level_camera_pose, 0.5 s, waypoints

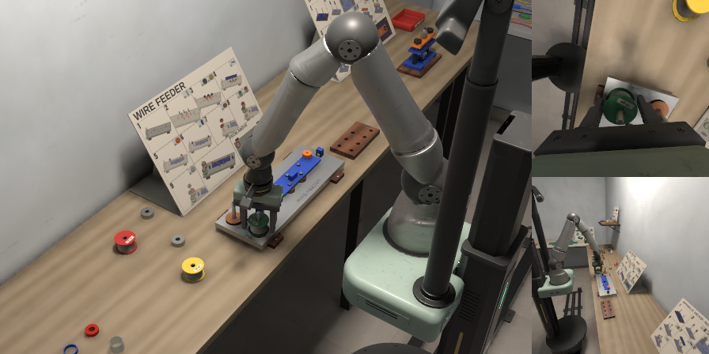R -21 1150 1233, 0 100 0, -98 0 21, 59. Base. Camera 1201, 0 63 78, 100 0 0
R495788558500600500402500521059 B500500500

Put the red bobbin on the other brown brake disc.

R495784558500600500402500521062
